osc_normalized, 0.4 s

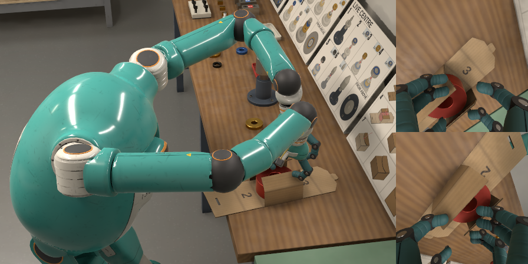R 480 142 79, -18 24 -96, -95 22 23, 44, tips 0 -31 129, 12 31 131, -12 31 131. L 505 212 77, 19 -9 -98, 96 -22 20, 45, tips 0 32 129, 12 -31 131, -12 -29 131. Base. Camera 659 -1282 1206, -23 79 -57, 96 27 -2

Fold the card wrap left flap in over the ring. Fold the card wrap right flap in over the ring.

[-0.016, 0.031, -0.105, 0.110, -0.050, -0.016, 0.28, 0.000, -0.007, 0.008, 0.000, 0.000, 0.000, 0.000, 0.000, 0.000, 0.015, -0.036, -0.118, -0.051, 0.066, -0.005, 0.26, 0.000, 0.000, 0.000, 0.000, 0.000, 0.000, 0.000, -0.019, -0.003, 0.000, 0.000, 0.000]
